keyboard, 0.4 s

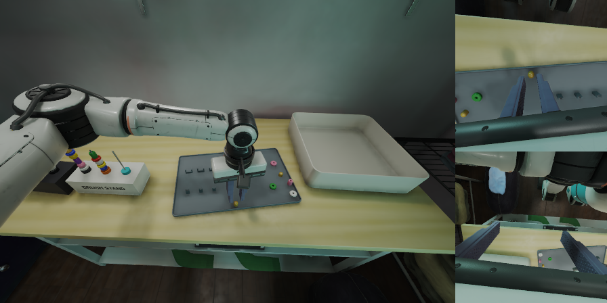R 292 148 18, 0 100 0, -99 0 11, 128. L 26 454 268, 0 100 0, -98 0 -19, 24. Base. Camera 503, 0 70 72, 100 0 0

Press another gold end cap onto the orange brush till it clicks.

L> f21
